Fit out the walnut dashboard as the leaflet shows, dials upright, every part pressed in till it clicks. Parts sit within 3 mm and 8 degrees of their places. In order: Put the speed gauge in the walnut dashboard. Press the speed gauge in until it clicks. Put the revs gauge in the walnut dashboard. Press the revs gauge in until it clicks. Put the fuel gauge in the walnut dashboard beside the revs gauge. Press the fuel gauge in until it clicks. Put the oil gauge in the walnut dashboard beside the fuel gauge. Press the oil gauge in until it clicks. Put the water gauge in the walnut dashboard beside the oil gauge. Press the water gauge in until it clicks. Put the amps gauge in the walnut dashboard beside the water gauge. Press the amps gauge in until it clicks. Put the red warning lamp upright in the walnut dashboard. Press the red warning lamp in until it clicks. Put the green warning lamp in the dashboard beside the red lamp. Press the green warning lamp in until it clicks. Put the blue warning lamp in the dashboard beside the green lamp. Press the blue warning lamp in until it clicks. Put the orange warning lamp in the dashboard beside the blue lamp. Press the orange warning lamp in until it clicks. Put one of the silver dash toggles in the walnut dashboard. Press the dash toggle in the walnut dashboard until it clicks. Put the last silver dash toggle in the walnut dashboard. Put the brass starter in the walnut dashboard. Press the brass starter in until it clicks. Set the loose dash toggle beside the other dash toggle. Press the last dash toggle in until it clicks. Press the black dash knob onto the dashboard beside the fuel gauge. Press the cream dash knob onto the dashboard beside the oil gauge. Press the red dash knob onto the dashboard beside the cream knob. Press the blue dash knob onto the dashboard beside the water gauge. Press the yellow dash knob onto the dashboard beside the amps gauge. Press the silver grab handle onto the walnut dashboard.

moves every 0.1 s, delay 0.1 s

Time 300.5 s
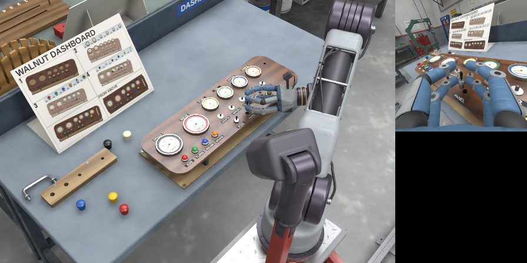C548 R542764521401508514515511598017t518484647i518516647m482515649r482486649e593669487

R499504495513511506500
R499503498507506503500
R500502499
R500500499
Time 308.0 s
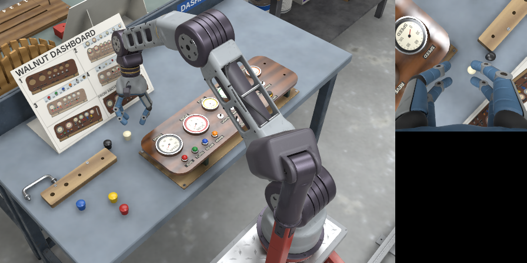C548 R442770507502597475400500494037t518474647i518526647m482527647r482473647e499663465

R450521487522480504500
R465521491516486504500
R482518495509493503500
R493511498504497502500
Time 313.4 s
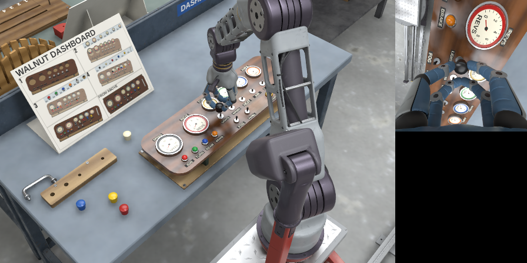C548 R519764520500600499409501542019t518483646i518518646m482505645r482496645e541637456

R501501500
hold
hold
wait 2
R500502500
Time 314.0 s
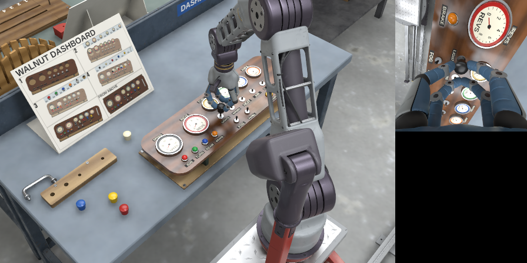C548 R520765520501600499409501542019t518483646i518518646m482505645r482496645e541637456

R499505499
R499506499500500501500
R500504500
R500504500
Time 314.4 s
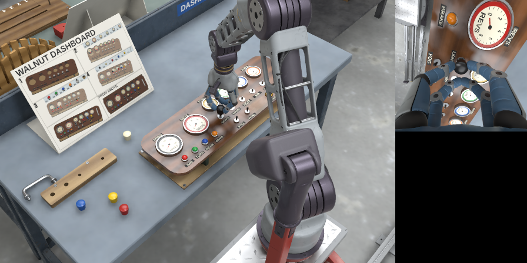C548 R519767520500600499409500542019t518483646i518518646m482505645r482496645e541637458

R500505500
R500505500
R500505500
R500506500
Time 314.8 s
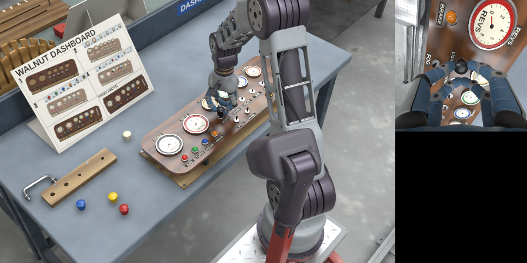C548 R519769520500600499409500542019t518483646i518518646m482505645r482496645e541638459

R500507500
R500506500
R500507500
R500508500
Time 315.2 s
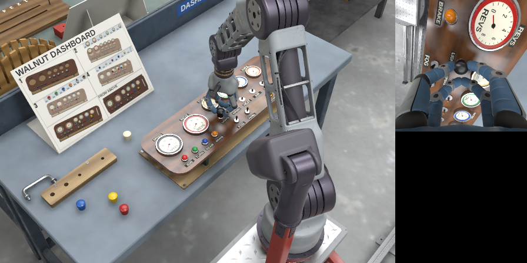C548 R519770520500600499409500542019t518483646i518517646m482505645r482496645e540639460

R500509500i500466483
hold
hold
R500504500t500518492i500473488m500476486r500524485
R500500500t500506498i500490497m500491496r500509496
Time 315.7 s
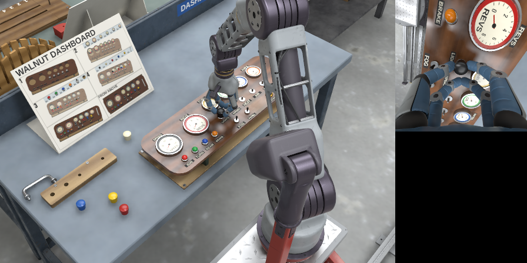C548 R519770520500600498409500542019t518483646i518517646m482505645r482495645e540639460

R500499500t500499500i500499500m500500501r500500501
R500499500i500501500m500501500r500499500
hold
Rt500500499m500500499r500500499
Rt500498499i500502499m500502499r500498499
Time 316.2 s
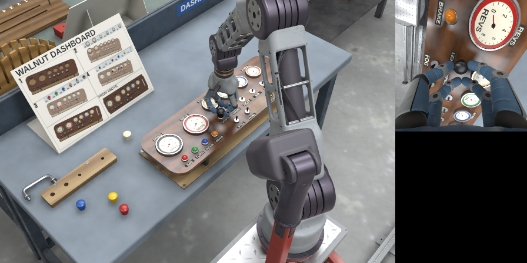C548 R519770520500600499409500542024t518480646i518520646m482508646r482493646e540639460

Rt500493500i500506500m500508500r500492500
Rt500492501i500507500m500512501r500488501
Rt500496501i500504500m500513501r500486501
R498495500t500498501i500503501m500510501r500489501
R494485499t500497500i500503500m500508500r500491500
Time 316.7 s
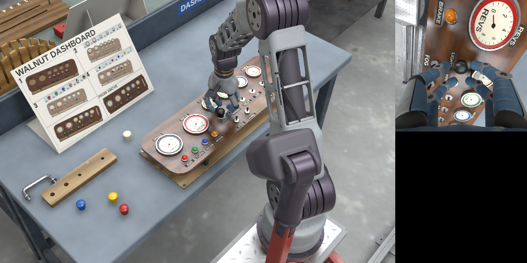C548 R519770520500600499409500542037t518473646i518526646m482519646r482481647e540638459

R482480498501499500500t500498500i500502500
R464480497501497500500t500499500i500501500
R450487495500496500500t500502500i500499500m500502500
R444496494500496500500t500503500
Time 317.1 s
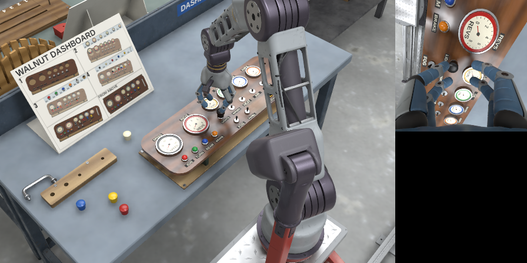C548 R508762519500600500408500539041t518471647i518528646m482525646r482474647e536637454

R441504494500496500500t500502500
R441508494500496500500
R442511494500496501500
R442514494500496501500
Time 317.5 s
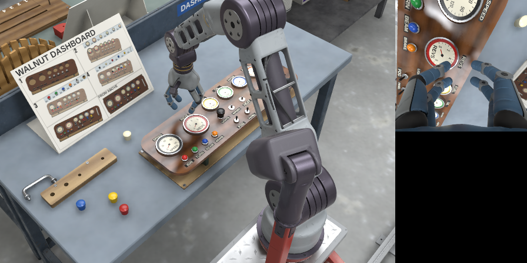C548 R483764516501600500406501534038t518473646i518527646m482526646r482474647e522643456

R443516495500496501500
R443518495500496501500
R446520494500496501500
R449522494500497501500
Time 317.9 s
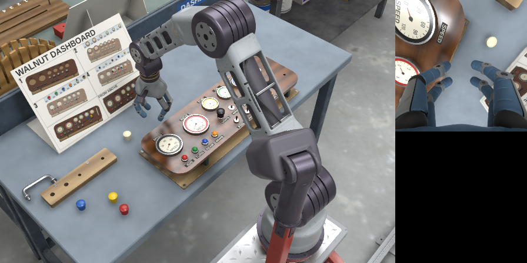C548 R458771514500600500404500528038t518473646i518527646m482526646r482474647e507653460

R458520496500497501500
R472517497
R486511498
R495505499
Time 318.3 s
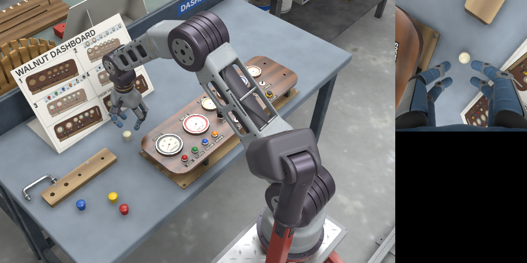C548 R442779512500600500403500525038t518473646i518527646m482526646r482474647e498661461

hold
R500500501
hold
R500500500
hold
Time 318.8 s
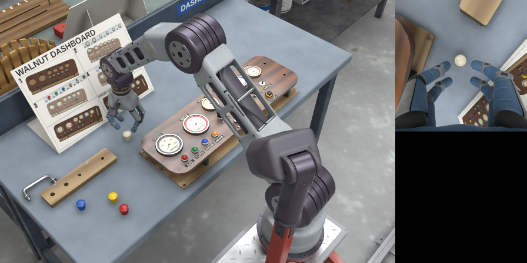C548 R441779512499600500403500525038t518473646i518527646m482526646r482474647e498661461

hold
R500508499501499500500t500501500i500499500m500499500r500502500
R500515499501499499500t500505500i500495500m500495500r500505500
R499517499
R500514499t500505500i500495500m500495500r500505500
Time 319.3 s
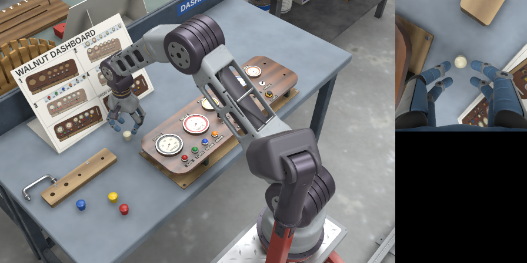C548 R441783512500600500403500524033t518476646i518524646m482524646r482476647e496664462

R500509500t500505500i500495500m500495500r500505500
Rt500505500i500495500m500495500r500505500
R500502500t500505500i500495500m500495500r500505500
Rt500499500i500501500m500495500r500505500
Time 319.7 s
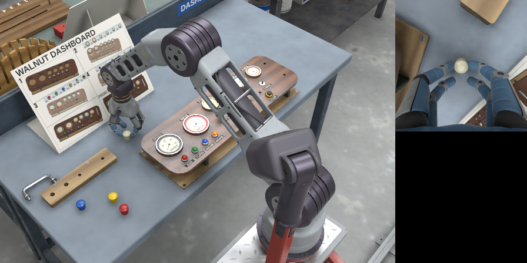C548 R441787512500600501403500524024t518481647i518520647m482518646r482482647e495665463

Rm500495500r500505500
Rm500495500r500505500
Rm500495500r500505500
Ri500499500m500495500r500505500
